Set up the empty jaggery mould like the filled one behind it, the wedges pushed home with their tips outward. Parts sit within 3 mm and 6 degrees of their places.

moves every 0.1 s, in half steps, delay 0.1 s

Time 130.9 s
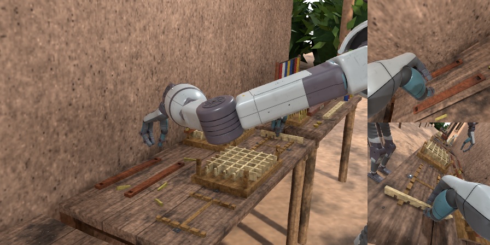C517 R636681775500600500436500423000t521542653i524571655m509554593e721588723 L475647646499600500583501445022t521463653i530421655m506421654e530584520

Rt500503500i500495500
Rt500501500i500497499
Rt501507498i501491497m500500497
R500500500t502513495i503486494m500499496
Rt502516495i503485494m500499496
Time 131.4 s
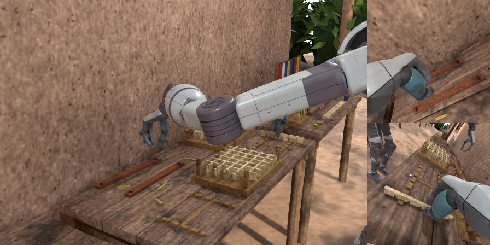C517 R636682775500600500436500423000t521544653i525568655m509554591e720588724 L475647646499600500583501445022t521463653i530421655m506421654e530584520

Rt502516495i503484494m500500496
Rm500500496
Rm500500496
R499492497t501514496i502483494m500500496
R496480494
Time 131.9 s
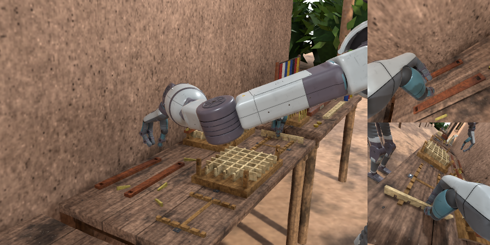C517 R636682775500600500436500423000t522546652i525568655m509554585e721588724 L475647646499600500583501445022t521463653i530421655m506421654e530584520

R490466486m500500496
R484458473
R474448459
R465438445m500501498
R456426433
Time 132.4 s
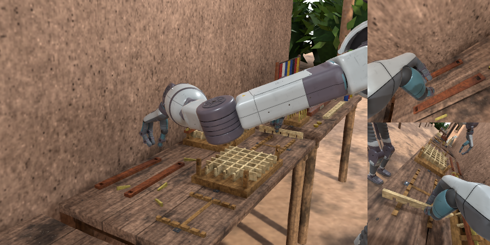C517 R632672768500600501436501423000t521545653i525568655m509554580e725584724 L475647646499600500583501445022t521463653i530421655m506421654e530584520

R446418419e523466506
R440420408e514470507
R431430396497500501500e502482505
R428452389e492496504
R423468385
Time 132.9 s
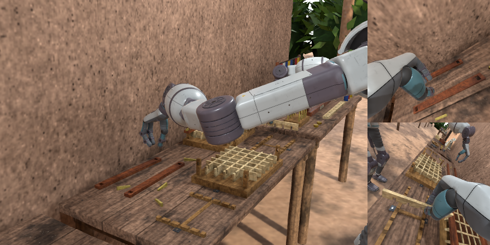C517 R617653746501600501436501423000t521545653i525568655m509555579e730577726 L475647646499600500583501445022t521463653i530421655m506421654e530584520

R423486383497502501500
R421494382
R421498382497502503500e454528498
R422500380e448530498
R421498382497502501500e442532496
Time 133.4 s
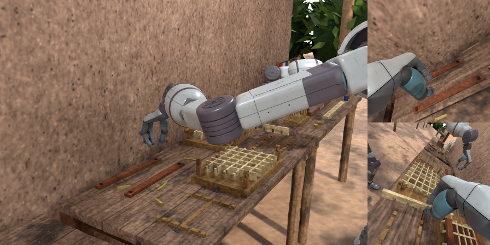C517 R598650716500600500435500424000t521545653i525568655m509555579e722582726 L475647646499600500583501445022t521463653i530421655m506421654e529584520

R422502380e434538495
R421500382497502501500e429536491
R421498382t503515495m500501500e423536489
R422498380497502501500e418538485
R422502380e413540481
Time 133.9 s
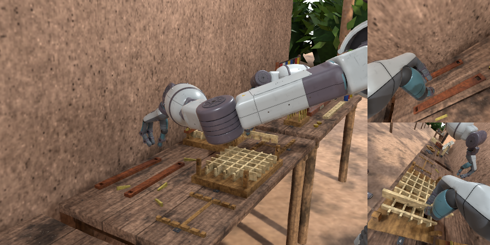C517 R577650687500600498434499425000t521545653i525568655m509555579e705590724 L474646647499600500583501445022t521463653i530421655m506421654e530584520

R422504380499502502500e411540476
R421508382e409538469
R426520386e409540463
R428528393e412540460
R437534403497500501500e421538459
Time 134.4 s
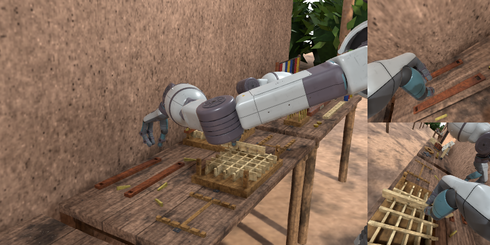C517 R558653657500600498433499425000t521545653i525568655m509556579e681600718 L474647646499600500583501445022t521463653i530421655m506421654e530584520

R446536414
R454532432
R462524446
R476520461
R487520476
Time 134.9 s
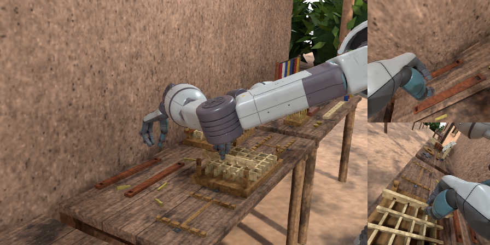C517 R545661639500600497433498425000t521545653i525568655m509556579e664608708 L474647646499600500583501445022t521463653i530421655m506421654e529584520

R495516492
hold
hold
hold
hold
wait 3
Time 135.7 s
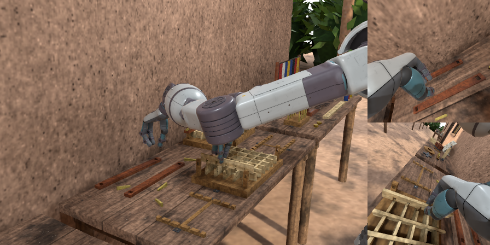C517 R544663637499600497433497426000t521545653i525568655m509556579e662610706 L474647646499600500583501445022t521463653i530421655m506421654e529584520

R500510500500504500500
R500518500499506497500
R501524498
R498520499
R500524500
R502526501
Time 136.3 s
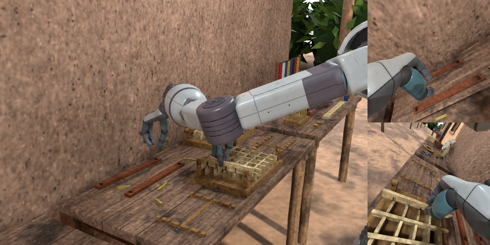C517 R544667636501600496431498427000t521545653i525568655m509556579e662612705 L475647646499600500583501445022t521463653i530421655m506421654e529584520

R502526501t504514495
R500522500
R499520502
R500522500
R500520500
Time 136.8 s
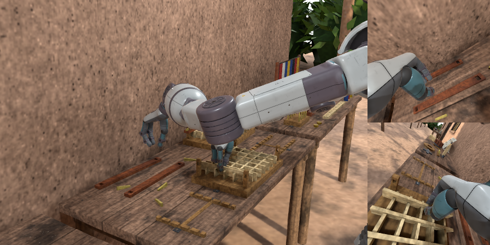C517 R544673636501600496431498427000t521545652i525568655m509556579e663614703 L475647646499600500583501445022t521463653i530421655m506421654e529584520

R500514500
hold
R500504500
hold
hold
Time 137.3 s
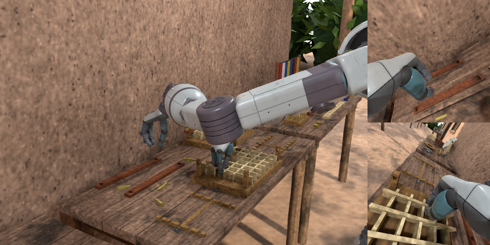C517 R544676637500600496431498427000t521545652i525567655m509556579e663615702 L475647646499600500583501445022t521463653i530421655m506421654e529584520

Rt503511497i502488496 L500516500t500502500i500498500m500498500
R500502500t501504499i501496499 L498536499t500505500i500495500m500494500
R500500500t500499500i500501500 L500564500t500509500i500492500m500491500
R500496500 L500578500t500510500i500490500m500490500e512528509
R502480501t500499500 L500582500t500508500i500492500m500492500e511528510
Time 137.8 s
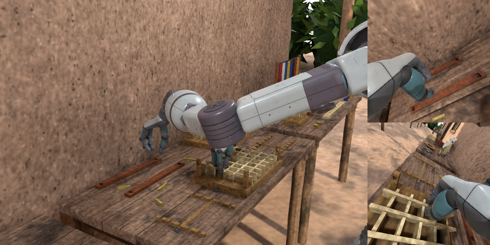C517 R544676636500600496431498427000t521543653i525569656m509556579e663615702 L475656646499600500583501445036t521470653i530414655m506414654e531587520

R503462503i500501500 L500576500m500496500e513528511
R507452511t500497500i499503500 L503570499e513530511
R512448519t501493500i499509499m500499504 L500562500e511526510
R521436531t500492500i498512498m500500505 L500548500e510520508
R528424540500500500500t500495500i499508499m500499508 L500532500e506514506
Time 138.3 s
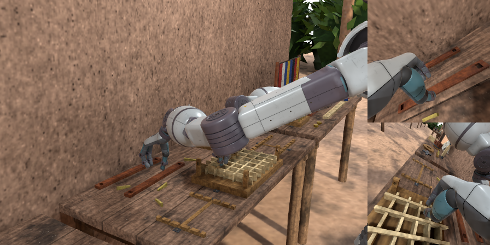C517 R546665639500600497431498427006t521538653i524575655m509555581e664611706 L474674646499600500583501445048t521476653i530408655m506408654e534594523

R535404551t500499500i500502500m500500504e534446546 L500512500
R542396560t500501501i500499501m500500503
R548394573501504498500m500500503
R557410584501508498500t500501500
R565438596501514498500m500500503
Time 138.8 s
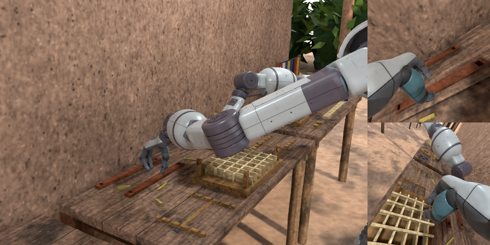C517 R556641654500600498430498429011t521536654i523580655m509555588e674599717 L474676646499600500583501445048t521476653i530408655m506408654e534596524

R572464607503518499500m499500503 L500500500
R572486607503518499500e605458532
R569496604503516499500m500500502e599458525
R566502598503512499500 L500500500
R561504595503508499500m500500501
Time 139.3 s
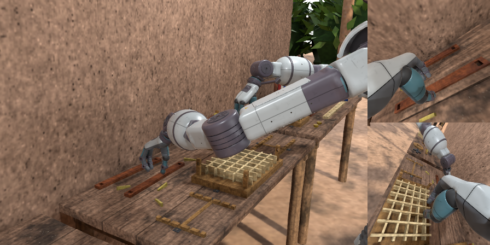C517 R574635680500600500421499439010t521537653i523580655m508555592e699588725 L475676646499600500583501445048t521476653i530408655m506408654e534596524

R557504584501504498500
R550504573
R537502556
R526504539
R511502521
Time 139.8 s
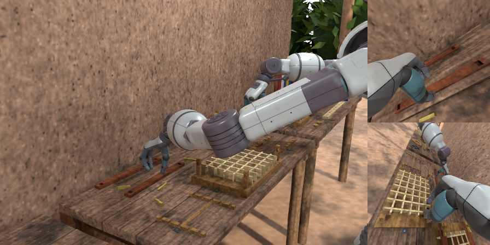C517 R586635698500600500419500441010t521537653i523580655m508555593e716581727 L475676646499600500583501445048t521476653i530408655m506408654e534596524

R503500510
hold
hold
hold
L502514501t500497500i500503500m500502500
L504528501499500497500t500494500i500506500m500505500
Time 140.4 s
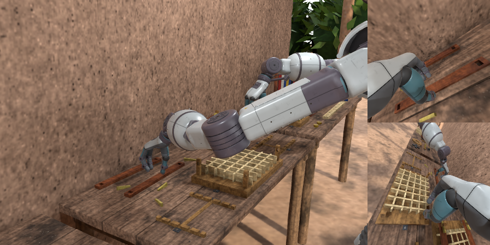C517 R587635700500600500419500441010t521537653i523580655m508555593e718581727 L475677646499600500583501445048t521476653i530408655m506408654e534596524

L504540501i500506500
R500500500 L499532502t500496500i500506500m500505500
L500524500t500497500i500506500m500505500
L500514500t500497500i500506500m500505500
L502506501t500497500i500506500m500505500
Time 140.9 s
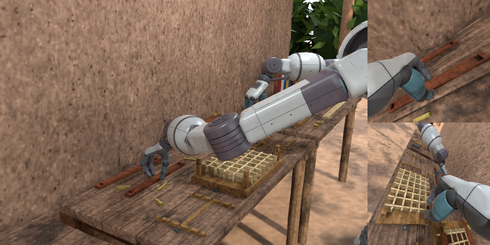C517 R587635700500600500419500441010t521537653i523580655m508555593e718581727 L475684647500600500583500445034t521470653i530416655m506415654e536599526

Lt500496500i500501499m500505500
Lt500501500m500502500
Lt501492498i500508498m500502499
Lt502483496i500514497m500504498
Lt502476493i499517495m500507497
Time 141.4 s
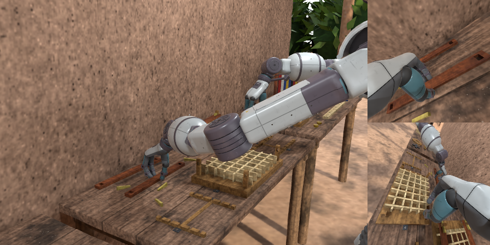C517 R587635700500600500419500441010t521537653i523580655m508555593e718581727 L475685647500600500583500445029t521469653i530420654m506419655e536600527

hold
Lt502476493
hold
L500494500
L504482499
L515468501
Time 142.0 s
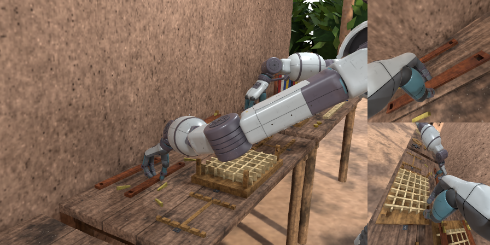C517 R587635700500600500419500441010t521537653i523580655m508555593e718581727 L475684646500600500583500445026t521467653i529421654m505420654e536600526

L527458501e492482480
L544452501e492482476
L555442501e493480472
L571432504e493482472
L583418507e492478474
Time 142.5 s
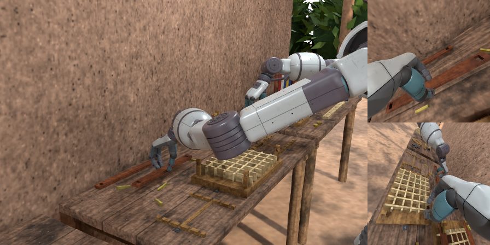C517 R587635700500600500419500441010t521537653i523580655m508555593e718581727 L485672647500600500583500445026t521467653i529421654m505420654e535596521

L596418505497500497500e492480480
L609424505496500494500e493484489
L617440506495500492500e494490498
L625458507493500489500e497498509
L627472508490500486500e501504522
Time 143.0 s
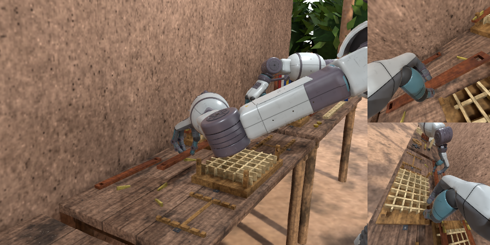C517 R587636700500600500419500441010t521537653i523580655m508555593e718581727 L511655647502600498583497445026t521467653i529421654m505420654e533592516

L631486507489500483500e504510531
L633494508489500483500e505516538
L635500509489500483500e508522543
L633502508489500483500e511524546
L633502508490502486500e514526550
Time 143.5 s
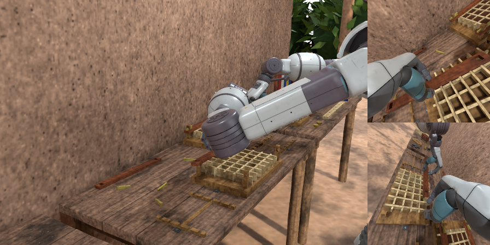C517 R587636700500600500419500441010t521537653i523580655m508555593e718581727 L544652648515598491582483446026t521467653i529421654m505420654e534596523

L631504507493502489500e516530549
L626504505494500494500e518532549
L611502504e520530545
L597502503e519526541
L580504503e517524536
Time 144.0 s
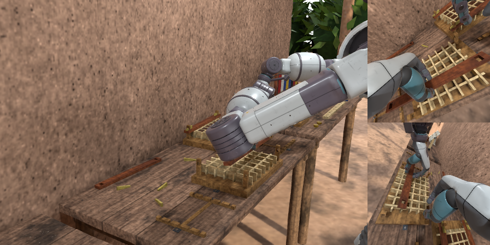C517 R587635700500600500419500441010t521537653i523580655m508555593e718580727 L575652649520597486581476447026t521467653i529421654m505420654e538603534

L564502504e514520531
L546504502e511516521
L527510501e509510510
L511510500e504506501
hold
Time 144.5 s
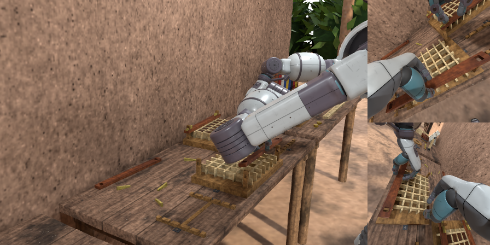C517 R587635700500600500419500441010t521537653i523580655m508555593e718581727 L588654649521597486581475447026t521467653i529421654m505420654e542608541

L500500500
hold
hold
L500500500
hold
L500500500
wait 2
L497508501501500498500
L496518501501498496500
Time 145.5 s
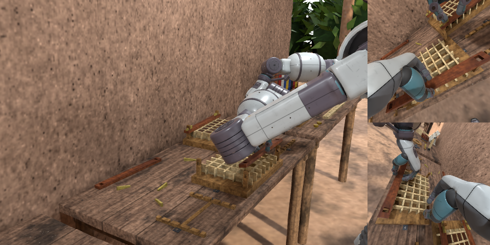C517 R587635700500600500419500441010t521537653i523580655m508555593e718581727 L588654649521597486581475447026t521467653i529421654m505420654e542608541

L496522499
L499516497
L503510497
L508506495
L511504493502500501500
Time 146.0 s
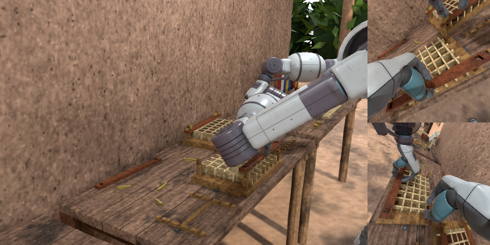C517 R587635700500600500419500441010t521537653i523580655m508555593e718581727 L587658649522597487581474448026t521467653i529421654m505420654e543610539

L511502493503500503500
L508504495507500511500
L508506495512500519500
L508508495515500524500e502504494
L506508494513500522500e501504496
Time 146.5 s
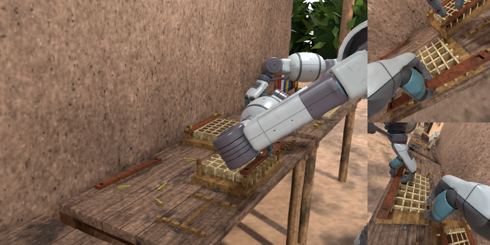C517 R587635700500600500419500441010t521537653i523580655m508555593e718581727 L589660648516598492583482447026t520467653i529421654m505420654e544611538

L503506497509500516500
L503506499505500510500
hold
hold
hold
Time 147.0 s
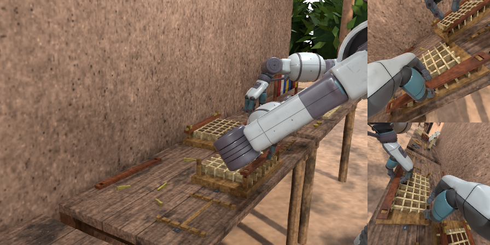C517 R587635700500600500419500441010t521537653i523580655m508555593e718581727 L590661648503600499584497446026t520467653i529421654m505420654e545612537

L500508500503502503500
L501520498504502506500
L501530498
L500530500
L497524501
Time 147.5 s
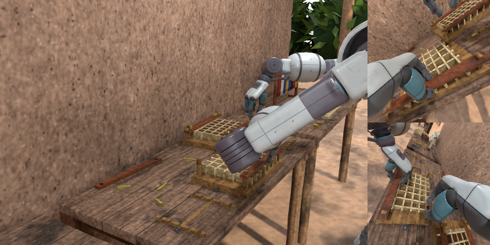C517 R587635700500600500419500441010t521537653i523580655m508555593e718581727 L590665648501600501584500445026t521467653i529421654m505420654e546614536

L500516500
hold
hold
L500504500
Le497496501
hold
